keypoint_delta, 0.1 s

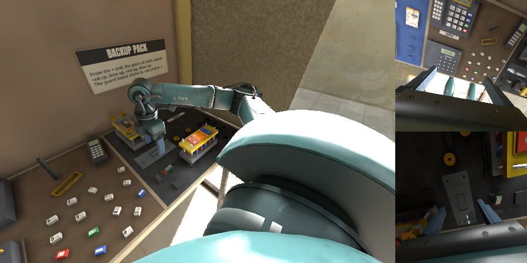R -157 392 399, 0 100 0, 73 0 -68, 74. L -412 156 96, 0 100 0, 60 0 80, 110. Base. Head -53 39. Camera 439, 0 63 77, 100 0 0

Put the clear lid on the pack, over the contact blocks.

R500504499500501501500501501 L500500500 B500500500
